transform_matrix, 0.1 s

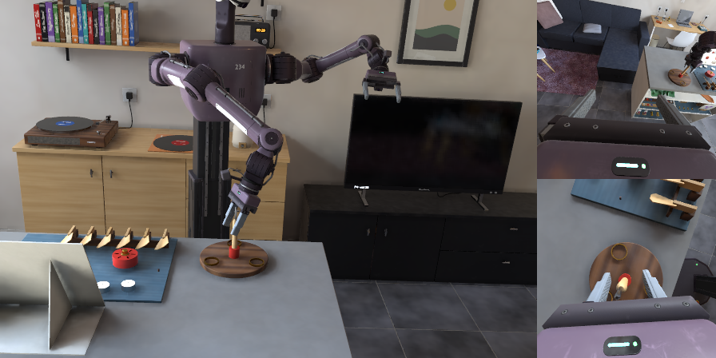R 586 -114 115, 4 -41 -91, -100 -9 0, 56. L 274 552 420, 79 -30 -53, -32 -95 5, 110. Base. Camera 2029 -567 855, -87 34 -36, 34 94 5
right matrix: 0.082 -0.996 0.038 0.586 -0.909 -0.091 -0.406 -0.114 0.408 -0.002 -0.913 0.115; gripper: 0.056
left matrix: 0.516 -0.322 0.794 0.274 -0.127 -0.945 -0.301 0.552 0.847 0.054 -0.528 0.420; gripper: 0.110
base: 0.000 0.000 0.000

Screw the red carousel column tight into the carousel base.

right matrix: 0.355 -0.916 0.190 0.587 -0.808 -0.402 -0.431 -0.115 0.471 0.000 -0.882 0.115
left matrix: 0.516 -0.322 0.794 0.274 -0.128 -0.945 -0.300 0.552 0.847 0.053 -0.529 0.420
